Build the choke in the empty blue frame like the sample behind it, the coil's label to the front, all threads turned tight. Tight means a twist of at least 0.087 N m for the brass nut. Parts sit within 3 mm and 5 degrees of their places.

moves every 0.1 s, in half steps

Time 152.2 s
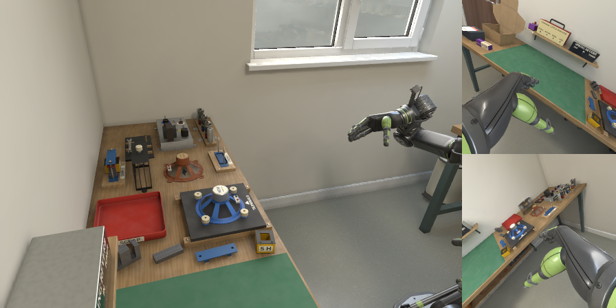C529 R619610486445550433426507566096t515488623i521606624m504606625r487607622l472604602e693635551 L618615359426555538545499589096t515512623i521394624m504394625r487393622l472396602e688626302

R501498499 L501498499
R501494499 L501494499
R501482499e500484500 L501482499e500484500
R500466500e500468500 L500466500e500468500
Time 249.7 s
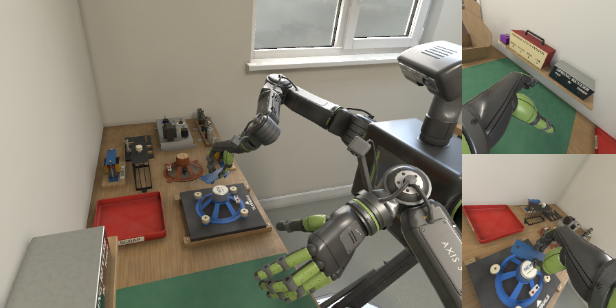C529 R493626460474597497425481563019t514531624i523564625m506568625r490543556l478541551e544578516 L522591342422555530535499594096t515512623i521394624m504394625r487393622l472396602e598603294

R497484616518472501500
R497488619517470499500
R497490619517470499500
R499492618514472499500
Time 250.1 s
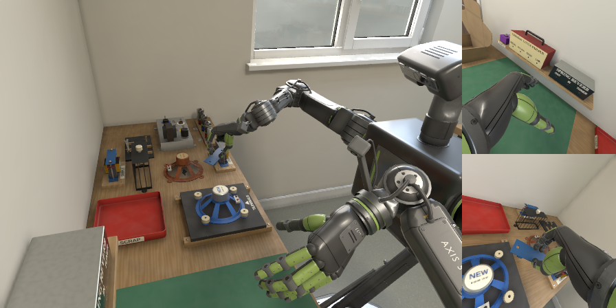C529 R492624487474597504413475542019t514531624i523564625m506568625r490543556l478541551e565589537 L522591342422555530535499594096t515512623i521394624m504394625r487393622l472396602e598603294

R497494616511470497500
R496498618510470495500
R497502619508468494500
R496506618507468490500e566544514
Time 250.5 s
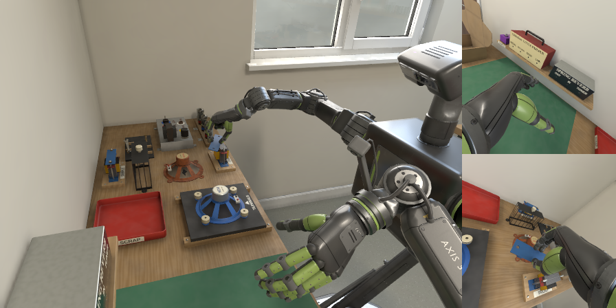C529 R491625513478598504404478520019t514531624i523564625m506568625r490543556l478541551e586600546 L522591342422555530535499594096t515512623i521394624m504394625r487393622l472396602e598603294

R496512618504466487500e541536505
R494518616499464486500
R494526611498464485500
R495538595498464485500
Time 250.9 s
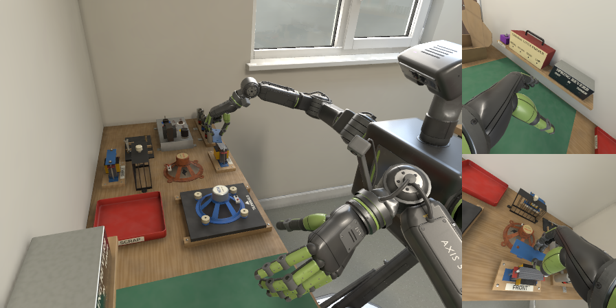C529 R490631538490599498401489494019t514531624i523564625m506568625r490543556l478541551e592605547 L522591342422555530535499594096t515512623i521394624m504394625r487393622l472396602e598603294

R496544572499468486500
R499540543501478490500
R501528517500486494500
R502514504
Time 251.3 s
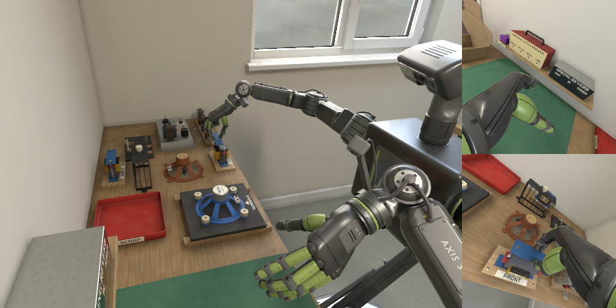C529 R490639546497600496402496479019t514531624i523564625m506568625r490543556l478541551e588602546 L522591342422555530535499594096t515512623i521394624m504394625r487393622l472396602e598603293

R501502499
R501496496503500500500
hold
R501496499
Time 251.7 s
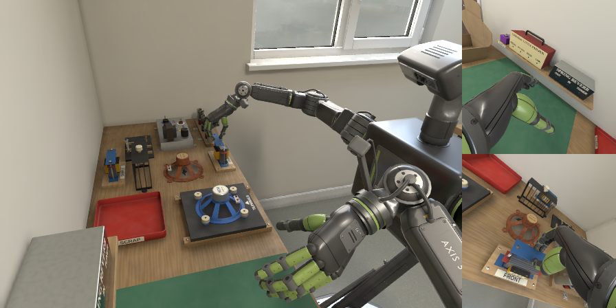C529 R490639546497600497402496479019t514531624i523564625m506568625r490543556l478541551e588602546 L522591342422555530535499594096t515512623i521394624m504394625r487393622l472396602e598603294

hold
hold
R503496497
R503496494
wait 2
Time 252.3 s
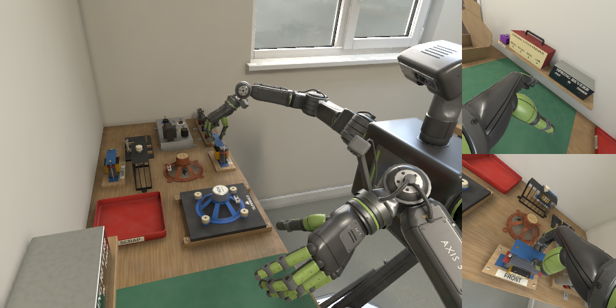C529 R490639546497600497402496479019t514531624i523564625m506568625r490543556l478541551e588602546 L522591342422555530535499594096t515512623i521394624m504394625r487393622l472396602e598603294

hold
R511498499
R520502499501498501500
R521506498
R518508498
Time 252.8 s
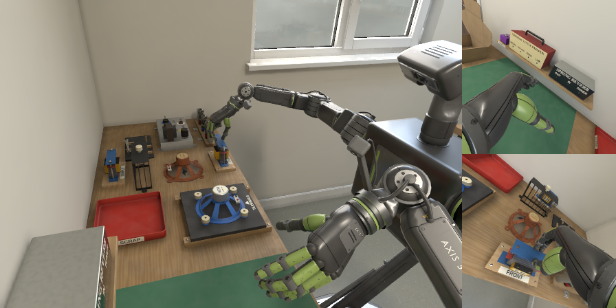C529 R492641546496600498402496478019t514531624i523564625m506568625r490543556l478541551e591604547 L522591342422555530535499594096t515512623i521394624m504394625r487393622l472396602e598603294

R513506498
R506506500
R501504499
R501502499
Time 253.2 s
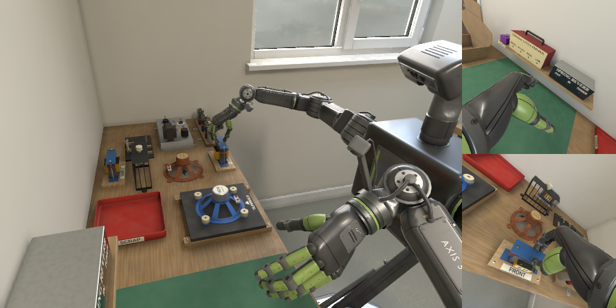C529 R494643546496600498402496478019t514531624i523564625m506568625r490543556l478541551e593605547 L522591342422555530535499594096t515512623i521394624m504394625r487393622l472396602e598603294

R501502499499500499500
R501502499
hold
hold
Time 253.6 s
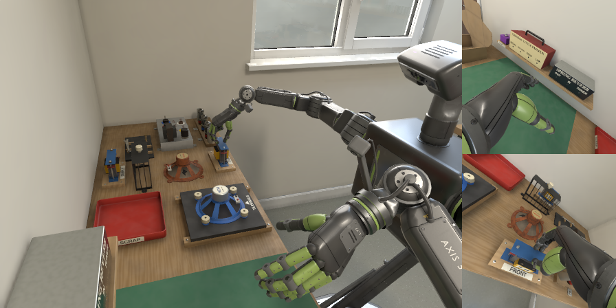C529 R494644546497600497402497478019t514531624i523564625m506568625r490543556l478541551e592604547 L522591342422555530535499594096t515512623i521394624m504394625r487393622l472396602e598603294

R501496499
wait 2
R501500499
R501502499e499510499
R501504499e499510499
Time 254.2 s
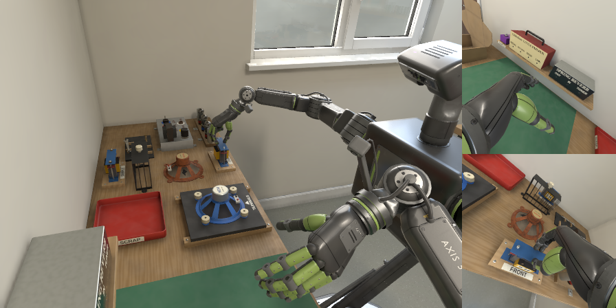C529 R494644546497600497402496478019t514531624i523564625m506567625r490543556l478541551e592605547 L522591342422555530535499594096t515512623i521394624m504394625r487393622l472396602e598603294

R501504499e500502500
hold
R501500499
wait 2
Rt503514495i499494498m500493497
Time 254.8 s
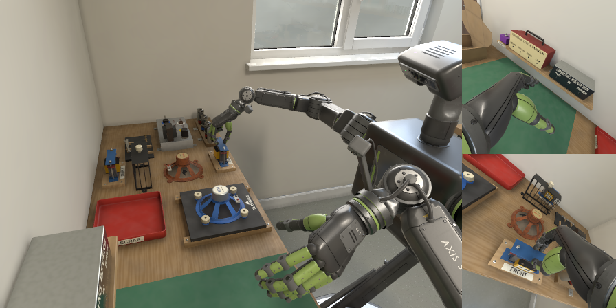C529 R494645546497600497402496478019t514531624i523564625m506567625r490543556l478541551e592605547 L522591342422555530535499594096t515512623i521394624m504394625r487393622l472396602e598603294

Rt502503499i500501500m500499499r500499502l500500502
Rt501491500i500509500m500506500r500498507l501497505
Rt501486501i501512500m500509500r500498505l500498504
Rt501484501l500499503
Rt500489501r500500502l500500502
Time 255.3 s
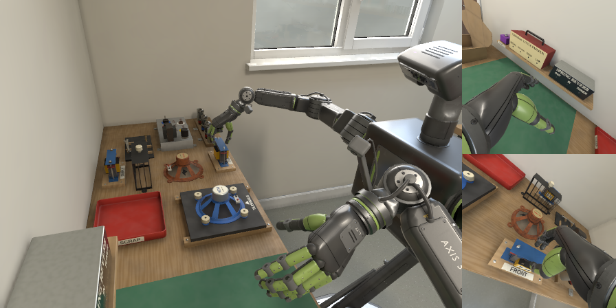C529 R494645546497600497402497478037t515522624i524573625m506574625r490541562l478539556e592605547 L522591342422555530535499594096t515512623i521394624m504394625r487393622l472396602e598603294

Rt500497500
Rr500500502l501500502
R501492499t500502500r500500502
R501484499l500500502
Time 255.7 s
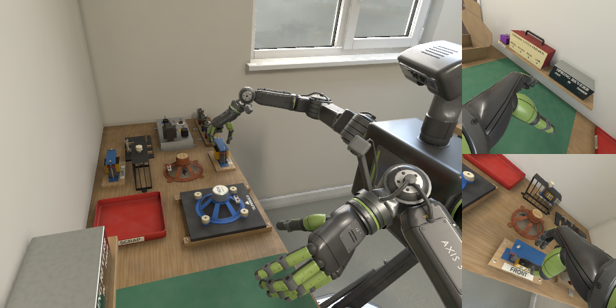C529 R494645546497600497402497478045t515517624i524576625m506577625r490541564l479539558e592605547 L522591342422555530535499594096t515512623i521394624m504394625r487393622l472396602e598603294

R501468499r500500502
R500448497l500500501
R500436497
R501434499
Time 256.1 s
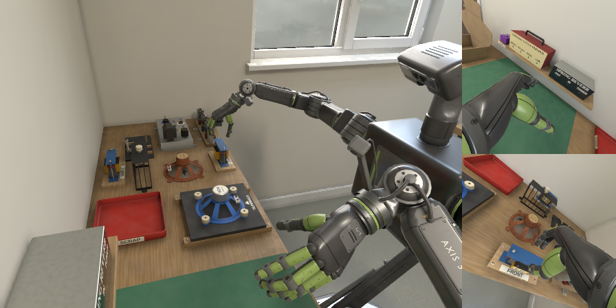C529 R494635546497600497402496478044t515517624i524576625m506577625r490541566l478539560e591604547 L522591342422555530535499594096t515512623i521394624m504394625r487393622l472396602e598603294

R501444499
R501460499
R501476499
hold
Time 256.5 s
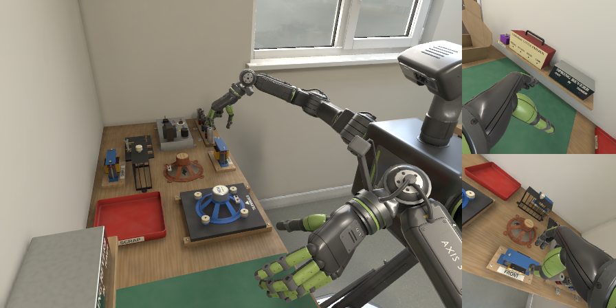C529 R494627546497600497402496478044t515517624i524576625m506577625r490541566l479539560e589602546 L522591342422555530535499594096t515512623i521394624m504394625r487393622l472396602e598603294

hold
hold
Rt500499500i500502501m500499500
Rt500493501i498509502m499490497
Rt499483501i495519501m499475480
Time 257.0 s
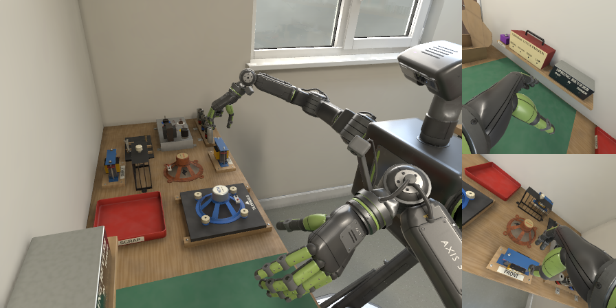C529 R494627546497600497402497478046t515516625i524580626m506574624r490541566l479539560e589602546 L522591342422555530535499594096t515512623i521394624m504394625r487393622l472396602e598603294

Rt500475499i493523499m500469460
Rt500478497i494519497m500480460
Ri496510497m501492474
Rt500494499m501499488
